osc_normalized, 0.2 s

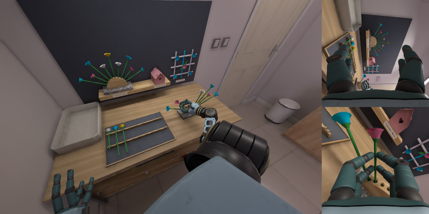R 388 -596 122, 95 -12 -30, 12 -72 69, 3, tips 18 -9 131, 19 10 131, -19 9 132, -19 -9 132. L 397 70 198, 89 -46 6, -2 8 100, 112, tips 19 66 131, 19 -66 131, -19 -66 131, -19 66 131. Base. Head -47 43. Camera 107 -62 652, 50 -53 -69, -73 -68 0

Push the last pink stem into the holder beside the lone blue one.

[-0.025, -0.054, -0.062, -0.022, 0.014, 0.004, 1.00, 0.000, 0.000, 0.000, 0.000, 0.000, 0.000, 0.000, 0.000, 0.000, 0.000, 0.000, 0.000, 0.000, 0.000, 0.000, 0.000, 0.000, 0.000, -1.00, 0.000, 0.000, 0.000, 0.000, 0.000, 0.000, 0.000, 0.000, 0.000, 0.000, 0.000, 0.000, 0.000, 0.000, 0.000, 0.000, 0.000]
